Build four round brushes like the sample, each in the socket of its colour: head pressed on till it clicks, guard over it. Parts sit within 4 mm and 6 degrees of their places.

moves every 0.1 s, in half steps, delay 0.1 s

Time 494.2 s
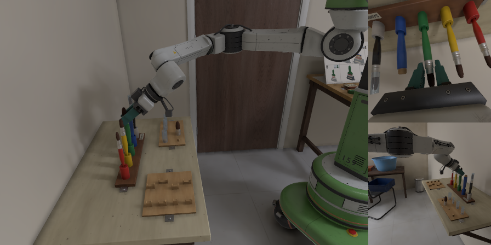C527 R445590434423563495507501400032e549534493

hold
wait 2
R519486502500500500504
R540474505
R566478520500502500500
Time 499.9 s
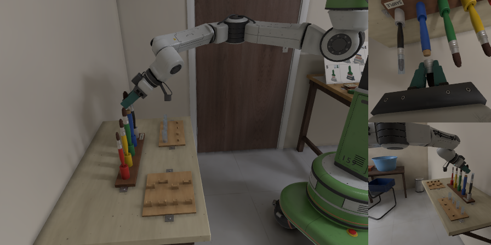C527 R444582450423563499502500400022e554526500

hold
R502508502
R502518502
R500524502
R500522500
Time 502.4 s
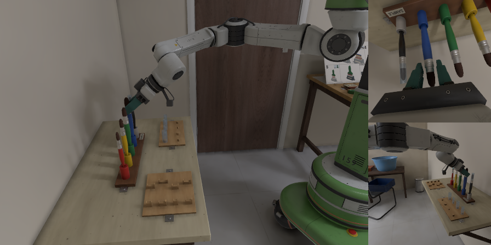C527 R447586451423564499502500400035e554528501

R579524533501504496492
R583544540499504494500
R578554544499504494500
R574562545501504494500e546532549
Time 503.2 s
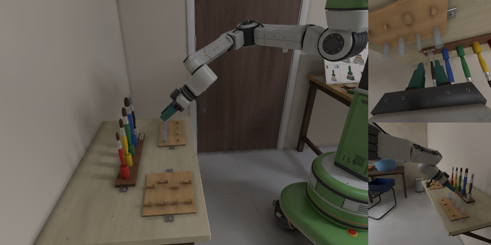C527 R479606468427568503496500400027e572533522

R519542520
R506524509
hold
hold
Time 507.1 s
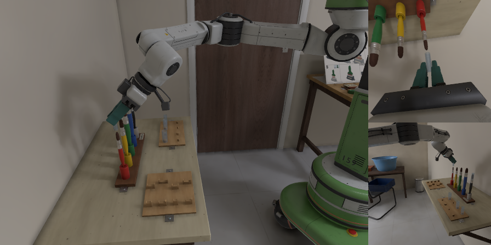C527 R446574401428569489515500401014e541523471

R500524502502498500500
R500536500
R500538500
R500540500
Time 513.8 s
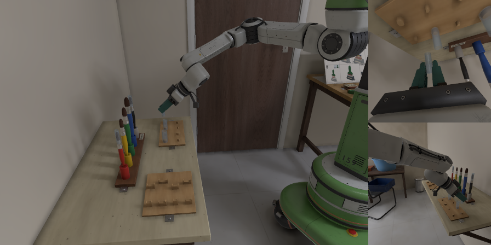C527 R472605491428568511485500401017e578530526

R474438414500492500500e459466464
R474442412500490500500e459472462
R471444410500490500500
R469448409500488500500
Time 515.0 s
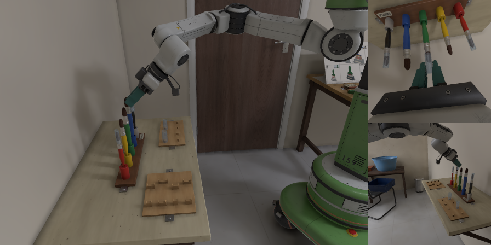C527 R451573432427568495508500400017e552516495

R469486429
R480500455500498502500
R491504477
hold
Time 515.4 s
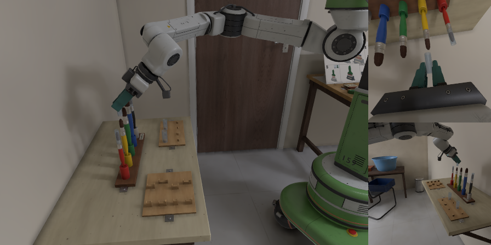C527 R446571418427568493511501401017e545517482

hold
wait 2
R500512500500498498500
R502526500500496498500
R502538500
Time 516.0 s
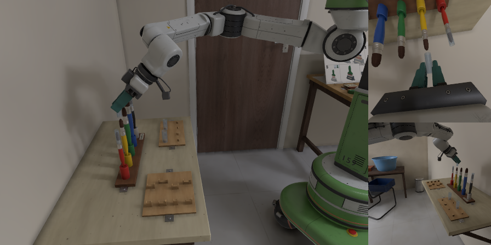C527 R446571418427568492511500401017e545517481

R500540500
R500542500
R502538500500500500512
R502524500
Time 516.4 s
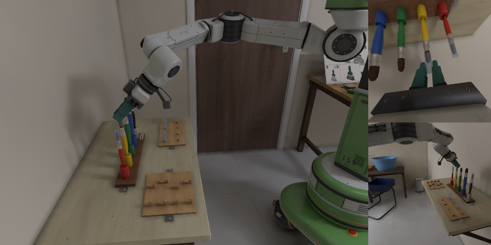C527 R446581418428569491512500401017e544522481

R500510500
hold
hold
hold
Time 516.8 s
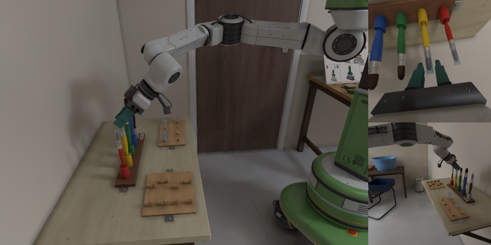C527 R446584418428569491512500401029e544524481

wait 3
R517484502500500500504
R537472510
R553476533500502500500e527476555
R561496560500504500500
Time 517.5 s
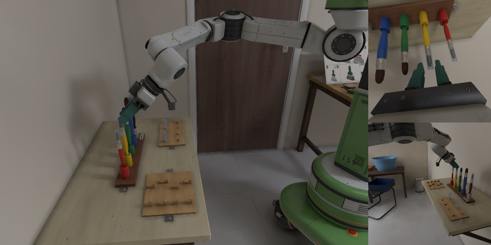C527 R451580420428568491512500401033e546520484

R561516576500506500500
R554530582500508500500
R544542584500510500500
R540546585500510498500
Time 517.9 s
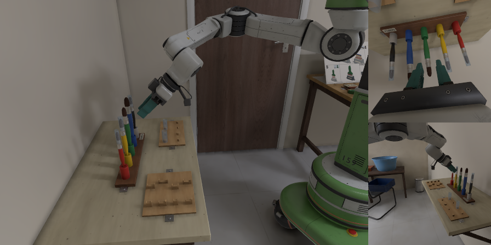C527 R463584436427568495507500400033e554518499

R540546585500510498500
R538548586500510500500
R536550584500510500500
R536548584500510500500
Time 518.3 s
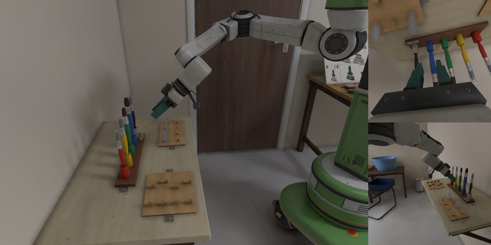C527 R470593452427568499501500400033e562522511

R536548586500510500500
R536548584500510500500
R534548585500508500500
R531546581500508500500
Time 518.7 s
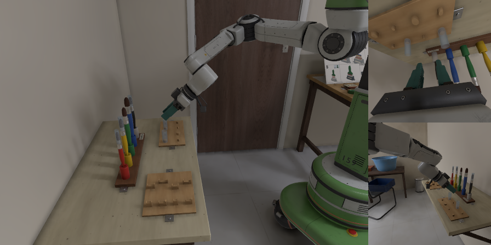C527 R479605473427568505493500400033e572527521

R519542563
R505530540e518522514
R500518518
hold
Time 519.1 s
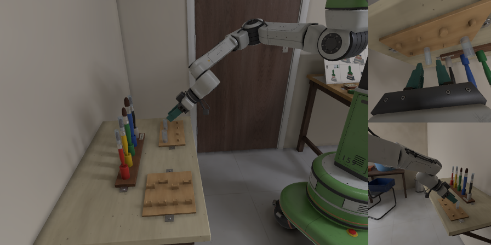C527 R482613484427568507490500401033e580532527

R500498500
hold
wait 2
R480516503500502500500
R462532505
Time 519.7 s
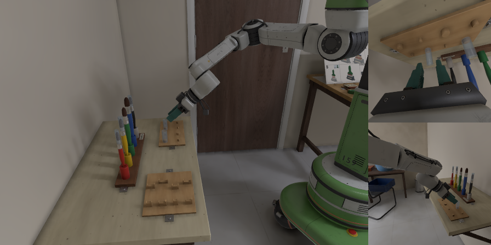C527 R482614485427568507490500401033e580532527

R464534504
R476522503502500500485
R486512503
R494506499
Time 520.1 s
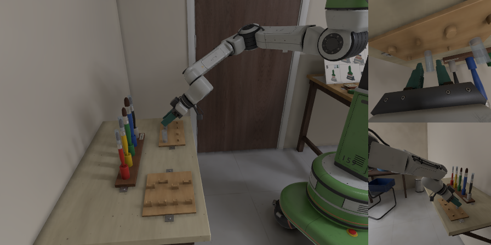C527 R475620486428568508489500401033e575537524

hold
hold
hold
hold
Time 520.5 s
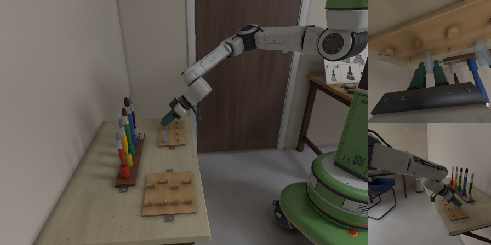C527 R474621486428569508489501401021e574537523

hold
hold
R500474498
R496446491
R486426473500498500500
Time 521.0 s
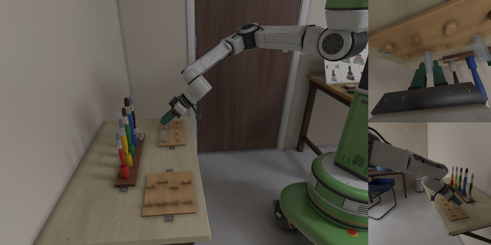C527 R474617485428568508489501401020e574536523

R474418450
R467416438500494500500
R464420432500492500500
R461422429500490500500
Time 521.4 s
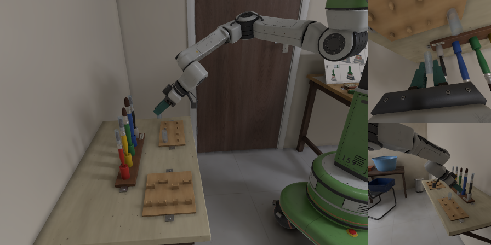C527 R469600475427569506492501400020e570524519

R459424427500490500500
R459426427498490500500e468472458
R456428426498490500500e467478456
R456432426500492500500e466478450
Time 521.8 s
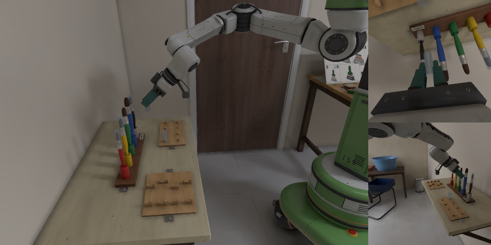C527 R460584459427569500499500400020e563515510

R454434424500492500500e465482446
R453436422500492500500e465490444
R454442424500492502500
R461466439
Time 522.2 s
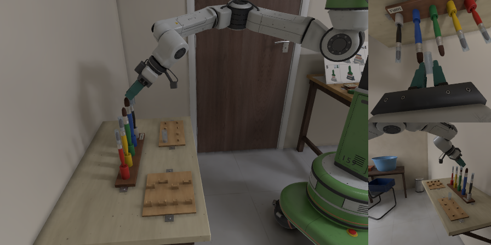C527 R450570442428569496506500400020e555512498

R473490461
R487500480
hold
R500500500
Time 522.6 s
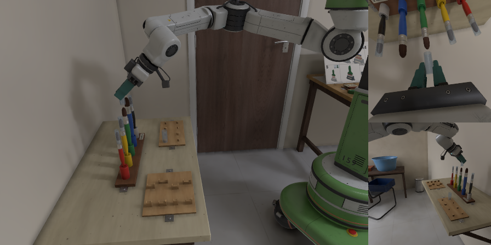C527 R445567435427569495507500400020e550512490

hold
hold
hold
R500512500502498500500
R500528498
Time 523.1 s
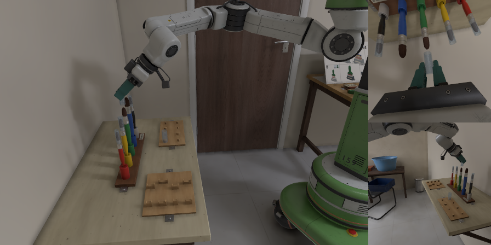C527 R445567435427568495507500400020e550512490

R502540498
R502544500
R500546500
R500540500500500500512
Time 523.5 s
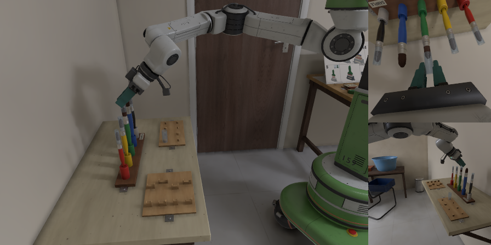C527 R445574434427569495508501400020e549516489

R502524500
R502510500
R500502500
hold
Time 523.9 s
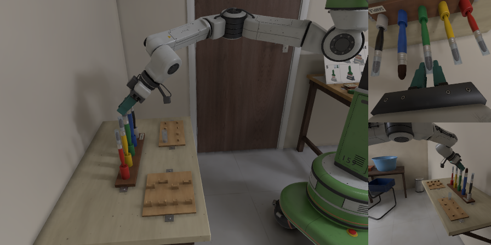C527 R445581434427568495508501400020e548519489

hold
hold
hold
hold
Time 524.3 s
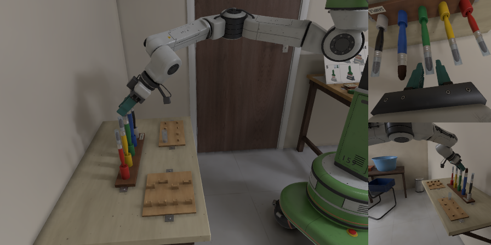C527 R445581434427569495508501400032e548519489

hold
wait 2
R517486502500500500504
R536476506
R561488517
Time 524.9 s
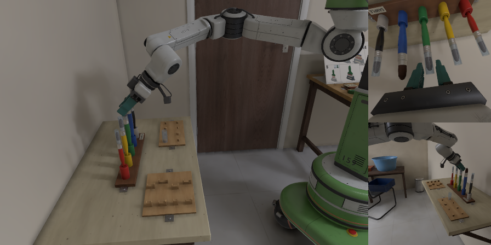C527 R446580435427569495508501400032e549518490

R578514527500502498500
R582536535500504498500
R578548537500504500500
R573558541500506500500
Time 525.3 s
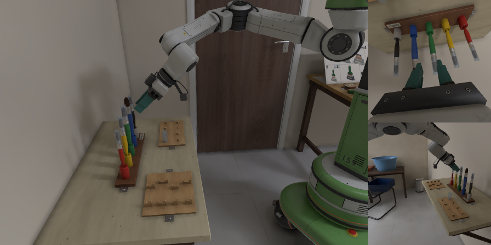C527 R461582440427569496506501400036e555513500

R567564542500506498500
R561568541500506498500
R557570542
R551572544500504500500
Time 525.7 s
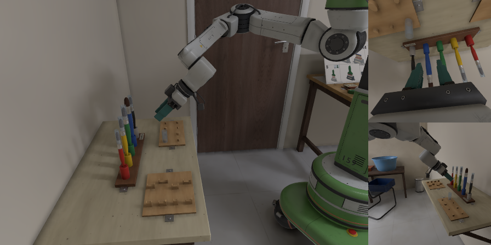C527 R476595449428569499502501400036e562517509

R541574544500506500500e527556537
R520560532
R503544520
R496522509
